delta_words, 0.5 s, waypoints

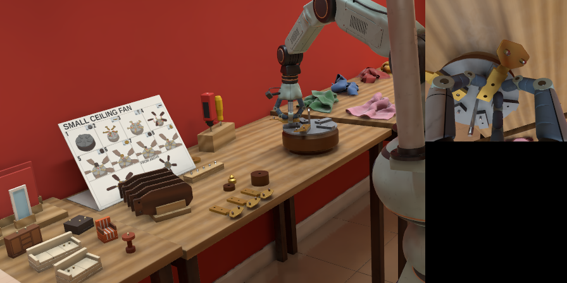R 236 506 1855, -6 100 5, 10 -5 99, 24, tips 0 -26 132, 13 12 130, -13 12 130. Base. Camera 617, -3 29 96, 99 11 0

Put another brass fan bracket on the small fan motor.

R down 10 away 1 tipaway 1 close 15t500510495i497493496m502494498 B500500500
